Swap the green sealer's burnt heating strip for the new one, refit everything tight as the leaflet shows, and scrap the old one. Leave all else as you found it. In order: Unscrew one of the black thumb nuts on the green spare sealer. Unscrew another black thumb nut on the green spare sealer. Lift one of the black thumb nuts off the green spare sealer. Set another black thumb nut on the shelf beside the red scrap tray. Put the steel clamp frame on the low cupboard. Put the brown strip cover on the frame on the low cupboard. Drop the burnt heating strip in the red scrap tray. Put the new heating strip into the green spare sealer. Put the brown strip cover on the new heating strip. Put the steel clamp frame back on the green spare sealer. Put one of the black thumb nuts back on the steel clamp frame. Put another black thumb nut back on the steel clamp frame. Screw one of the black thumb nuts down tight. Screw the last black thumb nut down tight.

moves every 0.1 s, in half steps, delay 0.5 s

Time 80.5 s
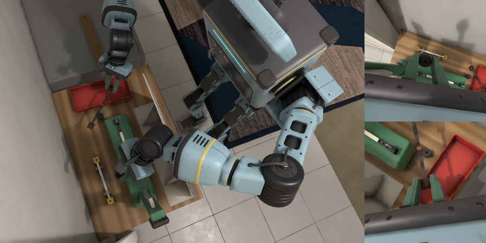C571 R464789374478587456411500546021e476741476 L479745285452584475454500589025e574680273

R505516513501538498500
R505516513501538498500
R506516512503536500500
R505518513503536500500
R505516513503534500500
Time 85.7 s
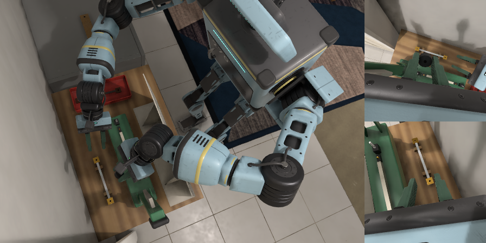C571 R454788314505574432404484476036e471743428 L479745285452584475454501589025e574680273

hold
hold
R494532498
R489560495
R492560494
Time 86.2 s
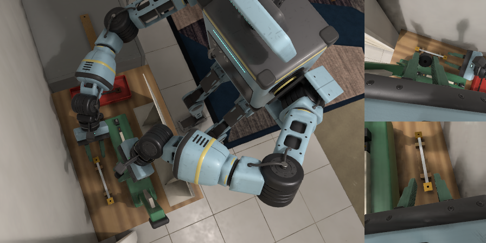C571 R453799310511573432408481465036e476749418 L479745286452584475454501589025e574680273

R495538497
R500522500
hold
R500500500
R500500500500500500464
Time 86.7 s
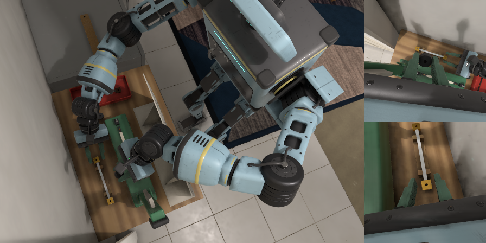C571 R452808309511573432408481465036e478752415 L479745285452584475454501589025e574680273

hold
hold
hold
hold
hold
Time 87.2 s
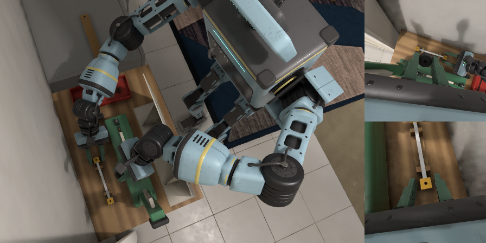C571 R452812309511573432408481465036e480754413 L479744286452584475454501589025e574680273

R500466500
R499430502
R501406506
R509408511
R522422525
R535446544
R552472566
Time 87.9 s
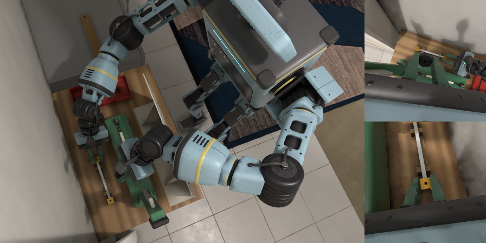C571 R452809309511573432408481465022e479753414 L479745285452584475454501589025e574680273

R563488581
R569500587
R565506582e496496585
R546522556
R525534530
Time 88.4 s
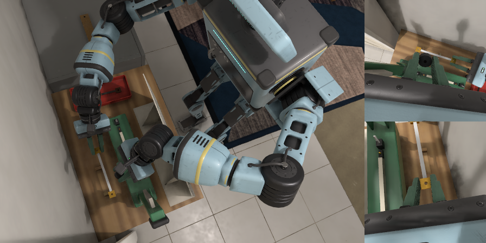C571 R456788314510573432408480465022e472744426 L479745285452584475454500589025e574680273

R510536510
R502526501
R500514500
R500506500
hold
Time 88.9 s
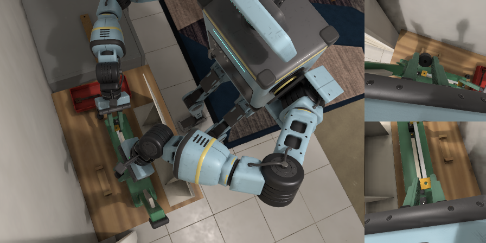C571 R472788334510573432408480466022e470744448 L479744286452584475454501589025e574680273

hold
R500504497
R500508497
R498514499
R500516500
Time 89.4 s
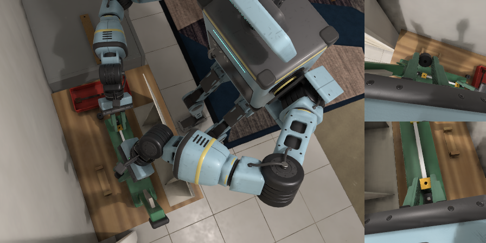C571 R473794336510573432408481465022e471746449 L479744285452584475454501589025e574680273

R500512500
hold
hold
hold
R500506500500502500517
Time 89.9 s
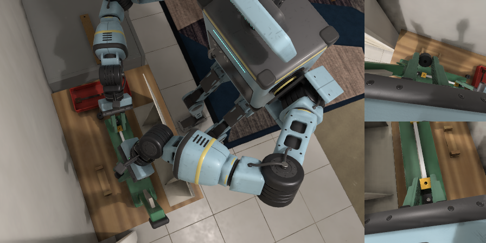C571 R473796335510573432408481465022e471747449 L479745285452584475454501589025e574680273

hold
hold
hold
hold
hold
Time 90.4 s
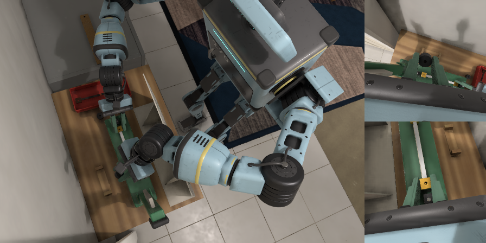C571 R473797335510573432408480465022e472748449 L479745286452584475454501589025e574680273

R500470507503498500500
R498442520503498500503
R483442552500500497500
R474472587501500496500
R467490604502500494500
R465496605500500493503
R467500604500500493500
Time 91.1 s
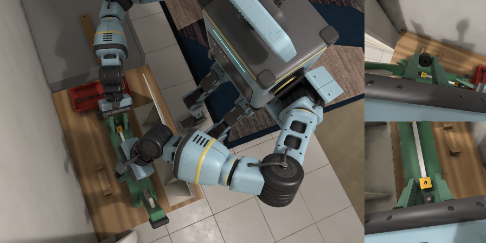C571 R473795336510573432408481465039e471747449 L479745285452584475454501589025e574680273

R467500604500498493500e526470584
R467500604502498494500
R465500605501500496503
R465500605502500494500
R465502605502500494500
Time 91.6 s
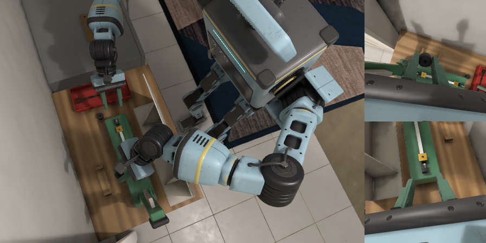C571 R466787358513573433407485466044e473740470 L479745286452584475454501589025e574680273

R467500604500500493500
R467502604500498493504
R465502605502498494500
R465502605502500494500
R467500604501500496500
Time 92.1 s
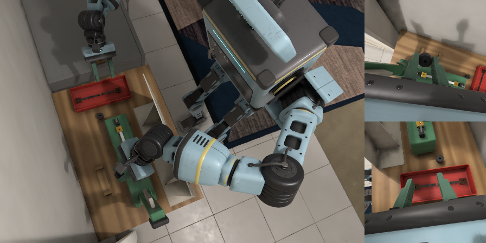C571 R458787386517572433407490465047e482732491 L479744286452584475454500589025e574680273

R468502602501500496503
R470514591502500494500
R473532577502500494500
R484564547
R493582520
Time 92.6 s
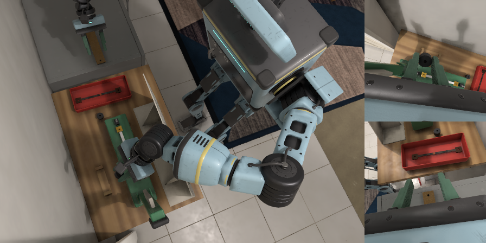C571 R449787415522572434406496465051e490725502 L479744285452584475454500589025e574680273

R500560503
R500522500
hold
R500500500500500500500
hold
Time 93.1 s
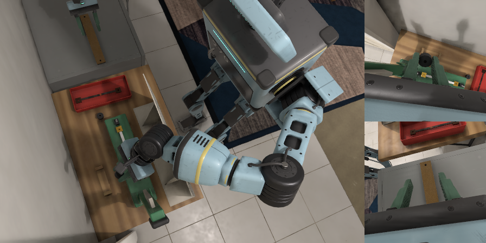C571 R442794437525571434406500465054e492725504 L479744286452584475454501589025e574680273

R500506500
R500534500e491510489
R500562500
R500560497
R500546500
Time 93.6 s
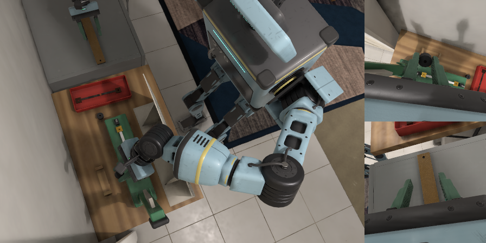C571 R442801438525571434406500465054e491728502 L479744285452584475454501589025e574680273

R500524500
hold
hold
R500504500501500498460
R500504500501500498460
